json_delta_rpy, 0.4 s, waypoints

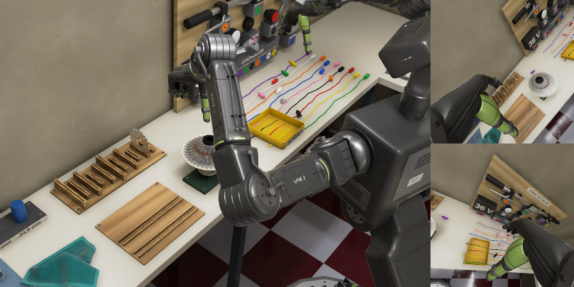R 425 25 388, 0 0 -100, 100 0 0, 96, tips 15 -12 123, 21 106 124, 4 106 125, -13 107 122, -28 104 102. L 299 435 381, 0 0 -100, -100 0 0, 96, tips 15 12 123, 23 -106 124, 6 -106 125, -10 -40 68, -22 -39 63. Base. Camera -537 953 1067, 63 -45 -63, -54 -84 5

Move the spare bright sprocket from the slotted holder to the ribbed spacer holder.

{"right": {"position": {"x": -0.1, "y": -0.1, "z": 0.2}, "rotation": {"roll": 0.1, "pitch": 0.0, "yaw": 0.0}}, "left": {"position": {"x": 2.7, "y": 4.2, "z": -4.3}, "rotation": {"roll": -1.4, "pitch": 0.4, "yaw": 1.7}, "thumb": {"thumb_x": -0.1, "thumb_y": -0.2, "thumb_z": 0.1}, "index": {"index_x": -0.1, "index_y": -0.1, "index_z": -0.1}, "middle": {"middle_x": 0.1, "middle_y": 0.0, "middle_z": 0.0}, "ring": {"ring_x": -0.3, "ring_y": -0.1, "ring_z": -1.1}, "little": {"little_x": 1.2, "little_y": 0.2, "little_z": -2.6}}}
